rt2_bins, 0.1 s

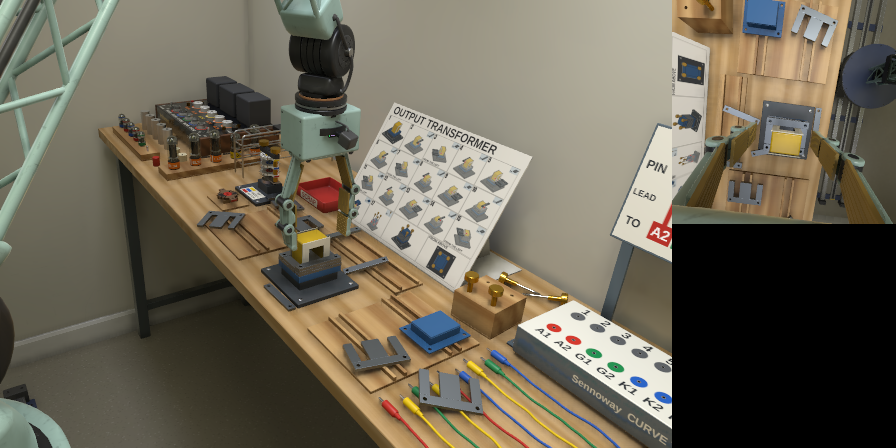R 658 328 120, 1 0 -100, -100 1 -1, 106. Camera 104 -513 639, 52 73 -45, 83 -56 5

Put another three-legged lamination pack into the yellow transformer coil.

0 135 146 137 128 129 130 102
